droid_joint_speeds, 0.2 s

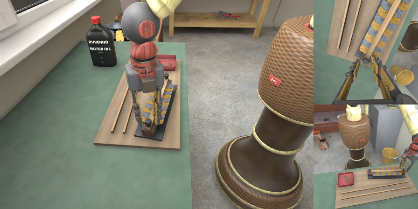R joints -7 46 26 61 0 47 -84, 750 92 95, 0 0 -100, -100 -1 0, 38. Torso joints 324. Camera 824 507 504, -18 -74 -65, -97 26 -2

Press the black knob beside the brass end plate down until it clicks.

[0.00, -0.22, -0.06, 0.09, 0.00, 0.19, 0.00, 0.48, 0.000]
